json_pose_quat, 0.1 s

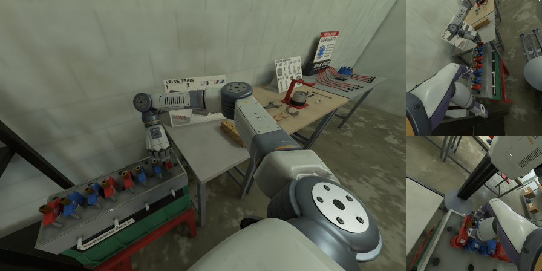R 498 -173 122, 0 2 -100, -96 26 1, 9, tips 15 29 125, 16 64 125, 7 43 74, -10 40 66, -21 39 59. L 410 284 320, 1 0 -100, -34 94 0, 96, tips 15 12 123, 21 -106 124, 4 -106 125, -13 -107 122, -28 -104 102. Base. Head -40 40. Camera 116 -54 550, 59 -49 -65, -64 -77 0
{"right": {"position": [0.498, -0.173, 0.122], "rotation": [0.005, -0.607, 0.795, 0.008], "gripper": 0.009, "thumb": [0.015, 0.029, 0.125], "index": [0.016, 0.064, 0.125], "middle": [0.007, 0.043, 0.074], "ring": [-0.010, 0.040, 0.066], "little": [-0.021, 0.039, 0.059]}, "left": {"position": [0.410, 0.284, 0.320], "rotation": [0.002, -0.175, 0.985, -0.002], "gripper": 0.096, "thumb": [0.015, 0.012, 0.123], "index": [0.021, -0.106, 0.124], "middle": [0.004, -0.106, 0.125], "ring": [-0.013, -0.107, 0.122], "little": [-0.028, -0.104, 0.102]}, "base": [0.000, 0.000, 0.000], "head": [-0.695, 0.701]}

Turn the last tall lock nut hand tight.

{"right": {"position": [0.497, -0.173, 0.122], "rotation": [0.001, -0.690, 0.724, 0.002], "index": [0.016, 0.060, 0.125], "middle": [0.006, 0.044, 0.074], "ring": [-0.010, 0.041, 0.066]}, "left": {"position": [0.409, 0.285, 0.320], "rotation": [0.003, -0.175, 0.985, -0.002]}}
